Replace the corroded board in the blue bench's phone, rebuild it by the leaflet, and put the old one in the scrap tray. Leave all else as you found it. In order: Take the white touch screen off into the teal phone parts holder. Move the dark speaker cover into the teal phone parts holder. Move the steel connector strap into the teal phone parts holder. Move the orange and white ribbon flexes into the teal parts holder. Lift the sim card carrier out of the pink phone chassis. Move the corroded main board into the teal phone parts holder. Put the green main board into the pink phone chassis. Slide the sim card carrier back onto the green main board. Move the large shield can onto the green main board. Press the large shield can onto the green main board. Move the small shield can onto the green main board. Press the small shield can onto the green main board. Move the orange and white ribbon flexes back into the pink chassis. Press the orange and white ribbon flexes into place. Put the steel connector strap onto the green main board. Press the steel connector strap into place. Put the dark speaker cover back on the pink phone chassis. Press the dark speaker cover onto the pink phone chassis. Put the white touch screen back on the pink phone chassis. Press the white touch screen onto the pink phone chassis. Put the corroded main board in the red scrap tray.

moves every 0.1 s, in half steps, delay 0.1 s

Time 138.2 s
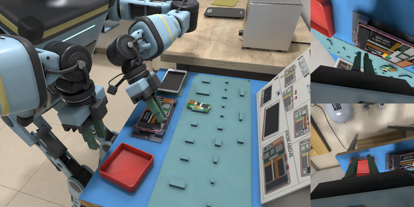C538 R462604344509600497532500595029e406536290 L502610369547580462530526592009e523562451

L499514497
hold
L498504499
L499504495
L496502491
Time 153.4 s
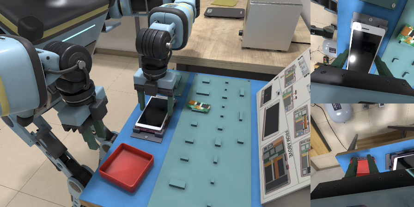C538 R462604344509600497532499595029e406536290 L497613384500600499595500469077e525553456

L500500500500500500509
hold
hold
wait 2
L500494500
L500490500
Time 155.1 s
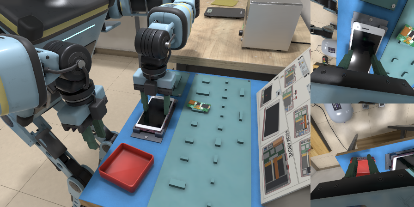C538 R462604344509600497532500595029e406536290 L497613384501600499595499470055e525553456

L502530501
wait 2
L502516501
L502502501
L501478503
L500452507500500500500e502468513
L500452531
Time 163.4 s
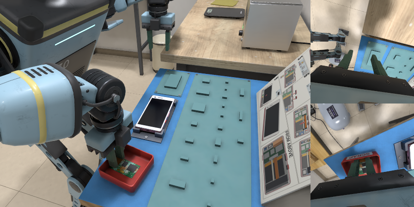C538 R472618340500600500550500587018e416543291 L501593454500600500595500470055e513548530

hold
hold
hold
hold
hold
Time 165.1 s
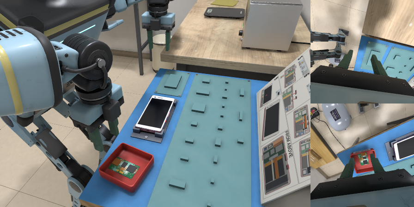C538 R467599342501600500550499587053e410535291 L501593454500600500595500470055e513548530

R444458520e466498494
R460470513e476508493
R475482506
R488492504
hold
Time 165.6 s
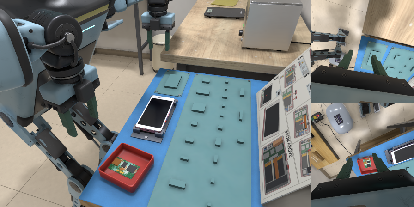C538 R456590345501600500550499587059e402533290 L501593454500600500595500470055e513548530

hold
hold
hold
hold
hold
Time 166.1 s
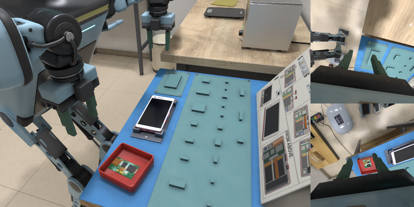C538 R456590346501600501550499587059e402533290 L501593454500600500595500470055e513548530

hold
hold
hold
hold
hold
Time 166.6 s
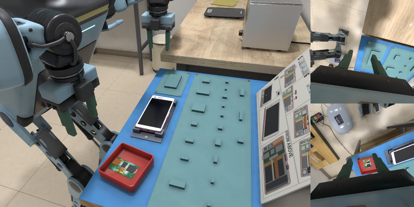C538 R456590346501600501550499587059e402533290 L501593454500600500595500470055e513548530

done
